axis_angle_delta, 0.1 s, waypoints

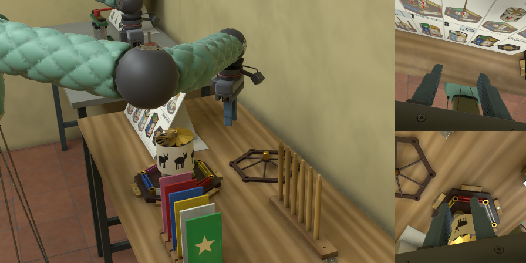R 747 -275 243, -1 0 -100, -64 -77 0, 29. L 606 224 272, 0 0 -100, 0 -100 0, 50. Base. Camera 192 -1670 920, 28 86 -43, 94 -33 -4

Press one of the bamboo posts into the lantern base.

right position: 4.0 -4.0 0.6; rotation: 0.03 -0.28 0.96 1.7
left position: 0.0 0.1 0.0; rotation: 0.31 -0.66 0.69 0.3
base: -0.1 0.0 0.0
